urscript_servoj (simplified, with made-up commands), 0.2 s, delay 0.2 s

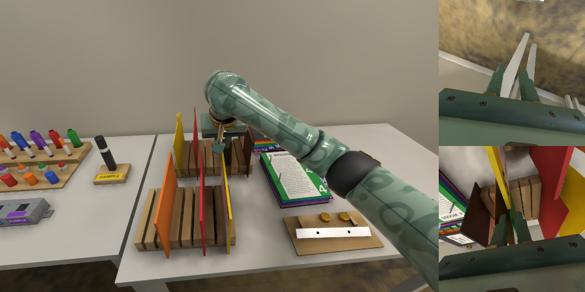R joints 78 19 -54 90 94 -135 109, 610 -123 1002, 41 -7 -91, 14 99 -2, 16. L joints -16 6 -13 119 38 -95 39, 294 149 662, 19 -22 -96, 8 97 -21, 28. Torso joints 287. Base. Head -12 37. Camera 172 -18 1336, 78 -17 -61, -21 -98 0
right: servoj([1.3684, 0.3287, -0.9491, 1.5703, 1.6367, -2.3525, 1.8947])
right: rq_move(219)
left: servoj([-0.2725, 0.1062, -0.2323, 2.0842, 0.6660, -1.6600, 0.6831])
left: rq_move(189)
set_torso([0.287])
set_base([0.000, 0.000, 0.0000])
set_head([-0.2143, 0.6494])

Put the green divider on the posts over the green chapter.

right: servoj([1.3566, 0.3261, -0.9471, 1.5641, 1.6091, -2.3335, 1.8743])
